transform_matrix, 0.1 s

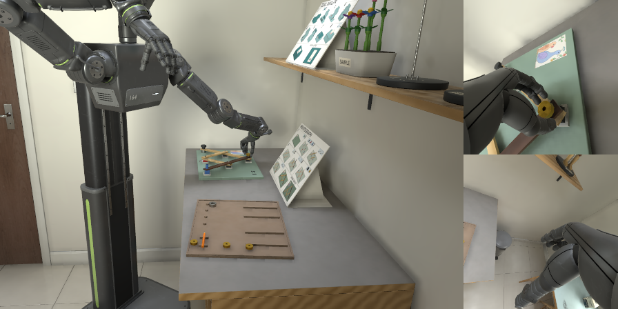R 453 -306 582, 0 0 -100, 100 0 0, 81, tips 13 -10 103, 18 89 104, 3 90 105, -11 90 102, -24 88 86. L 217 691 63, 0 0 -100, 92 -40 0, 32, tips 12 -17 105, 20 -62 106, 5 -61 105, -8 -34 55, -18 -33 50. Base. Camera 1067 -1019 657, -46 83 -30, 87 50 3
right matrix: 0.000 1.000 -0.002 0.453 1.000 0.000 0.000 -0.306 0.000 -0.002 -1.000 0.582; gripper: 0.081; thumb: 0.013 -0.010 0.103; index: 0.018 0.089 0.104; middle: 0.003 0.090 0.105; ring: -0.011 0.090 0.102; little: -0.024 0.088 0.086
left matrix: 0.402 0.916 0.002 0.217 0.916 -0.402 0.000 0.691 0.001 0.002 -1.000 0.063; gripper: 0.032; thumb: 0.012 -0.017 0.105; index: 0.020 -0.062 0.106; middle: 0.005 -0.061 0.105; ring: -0.008 -0.034 0.055; little: -0.018 -0.033 0.050
base: 0.000 0.000 0.000

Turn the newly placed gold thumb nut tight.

right matrix: 0.000 1.000 -0.003 0.453 1.000 0.000 0.000 -0.305 0.000 -0.003 -1.000 0.582
left matrix: 0.403 0.915 0.003 0.218 0.915 -0.403 -0.002 0.690 -0.001 0.003 -1.000 0.064; gripper: 0.029; thumb: 0.012 -0.020 0.105; index: 0.020 -0.058 0.106; middle: 0.005 -0.059 0.105; ring: -0.008 -0.034 0.056
